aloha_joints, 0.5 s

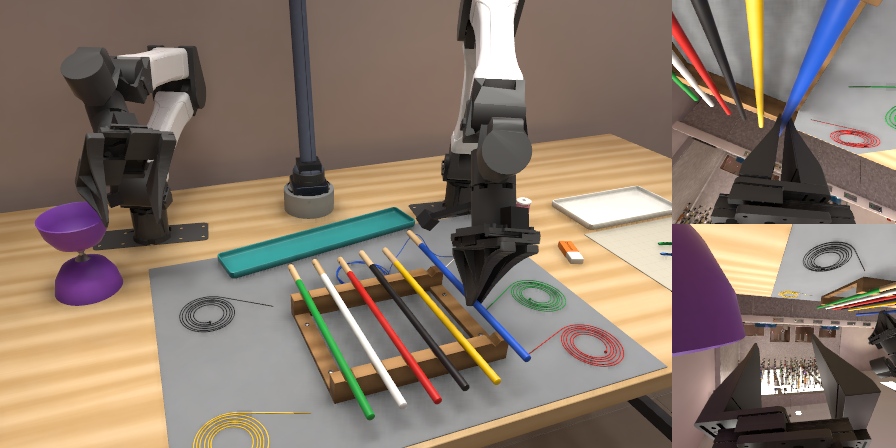R joints -17 -67 151 36 59 -31, 268 -292 142, 86 27 -43, -39 89 -22, 68. L joints 20 7 116 22 94 30, 431 154 58, 56 -13 -82, -13 96 -24, 9. Camera 994 -158 497, -86 19 -47, 21 98 1
[0.347, 0.122, 2.027, 0.387, 1.636, 0.527, 0.11, -0.295, -1.174, 2.642, 0.624, 1.034, -0.536, 0.91]

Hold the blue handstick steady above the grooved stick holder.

[0.345, 0.118, 2.024, 0.391, 1.635, 0.524, 0.00, -0.294, -1.174, 2.642, 0.624, 1.034, -0.536, 0.91]
